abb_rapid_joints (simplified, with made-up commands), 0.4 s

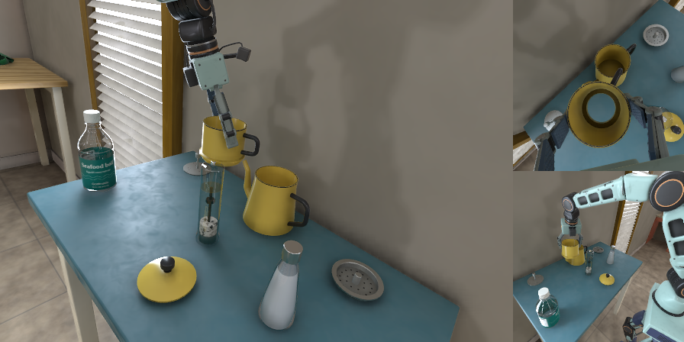R joints -22 29 -21 83 -4 55 46, 637 8 223, 26 -21 -94, -63 -77 0, 102. Torso joints 420. Base. Camera 97 -380 468, 79 42 -45, 53 -84 14
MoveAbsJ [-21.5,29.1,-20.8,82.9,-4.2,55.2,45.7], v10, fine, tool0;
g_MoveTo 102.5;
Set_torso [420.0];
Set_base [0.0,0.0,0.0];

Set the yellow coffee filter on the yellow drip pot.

MoveAbsJ [-14.5,37.7,-24.5,68.1,-1.0,64.1,52.2], v300, fine, tool0;
g_MoveTo 93.3;
